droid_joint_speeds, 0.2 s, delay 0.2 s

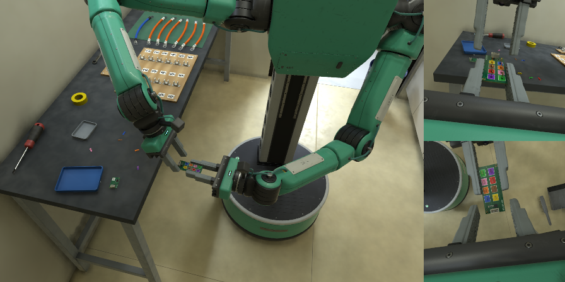R joints -39 107 23 112 -61 55 -58, 493 -388 988, 8 42 -91, 98 -21 -2, 44. L joints 36 -13 -50 67 -79 50 -77, 500 -349 964, -20 -98 1, -98 20 0, 29. Torso joints 661. Camera 1005 -245 1679, -65 -7 -76, -10 99 0

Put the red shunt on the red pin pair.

[0.55, -1.00, 0.39, 0.21, -1.04, 0.93, 1.12, 0.63, 0.00, 0.00, 0.00, 0.00, 0.00, 0.00, 0.00, 1.00, 0.000]
